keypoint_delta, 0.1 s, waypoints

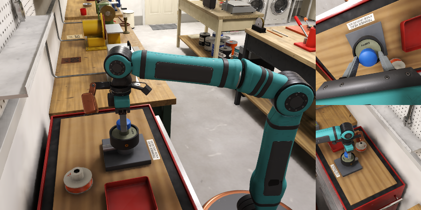R -115 536 783, 0 100 0, 15 0 -99, 58. Camera 687, 0 51 86, 100 -1 0

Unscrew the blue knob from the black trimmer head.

R500501500573499473429500528
